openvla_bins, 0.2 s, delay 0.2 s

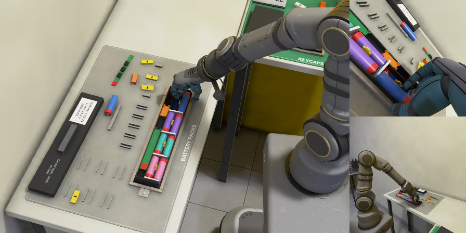R 27 -48 1329, 0 58 82, -96 -23 16, 18, tips 12 18 104, 13 61 106, 5 37 62. Base. Camera 1049, 1 -61 -80

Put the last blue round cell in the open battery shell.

115 120 118 126 127 127 57 128 128 128 128 128 128 128 128 128 128 128 128
